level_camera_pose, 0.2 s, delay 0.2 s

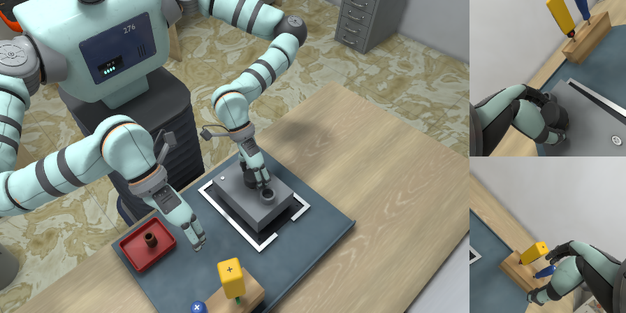R -121 588 290, 2 100 0, 66 -1 -75, 62, tips 12 2 105, 18 77 106, 3 77 105. L 5 745 510, -1 100 0, -61 0 79, 50, tips 13 -8 105, 18 -71 105, 3 -71 105. Base. Camera 877, -4 79 61, 100 5 0
R470647322502600500566499425062t500500500i500500500m500500500 L501686378499600500439500579050t500500500i500500500m500500500 B500500500

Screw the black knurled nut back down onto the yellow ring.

Rt500499500i500500499m500501499 L501686377500600500406500535038t500494500i500507500m500507500
